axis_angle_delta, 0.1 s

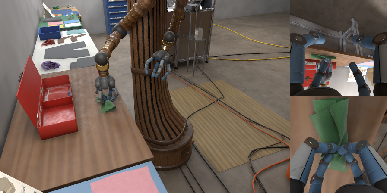R -133 -581 881, 0 0 -100, 99 12 0, 21, tips 0 -17 172, 10 0 168, 10 24 174, -25 -9 176. L 55 -262 959, -13 -58 -81, 81 41 -42, 99, tips 0 60 179, 59 0 179, 0 -59 179, -60 0 179. Base. Camera 654 -1505 1599, -42 75 -51, 88 47 -3

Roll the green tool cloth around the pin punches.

right position: -0.1 0.1 0.1; rotation: 0.92 -0.15 -0.35 0.2; gripper: 0.4; thumb: 0.0 0.4 -0.1; index: -0.5 0.0 -0.2; middle: -1.0 -1.8 -0.9; ring: 2.2 0.9 -1.1
left position: 0.0 0.0 0.0; gripper: 10.0; thumb: 0.0 0.0 0.0; index: 0.0 0.0 0.0; middle: 0.0 0.0 0.0; ring: -0.1 0.0 0.0
base: 0.0 0.0 0.0
